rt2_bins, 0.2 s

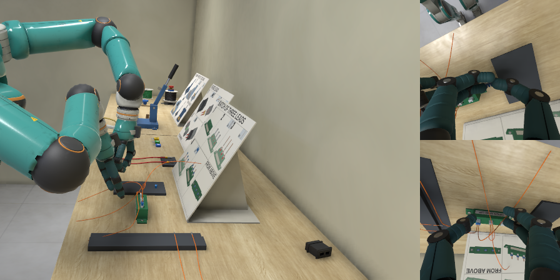R 412 -18 73, 36 10 -93, -24 97 1, 46, tips 0 -32 146, 12 30 147, -12 31 147. L 420 113 75, -7 -2 -100, 44 90 -5, 1, tips 0 11 129, 12 -1 128, -12 -13 131. Base. Camera 421 -1020 435, 21 95 -22, 98 -19 9

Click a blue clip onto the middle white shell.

0 130 130 126 127 132 109 162 128 128 128 128 128 128 128 128 128 128 128 128 128 128 128 255 128 128 128 128 128 128 128 128 128 128 128 128
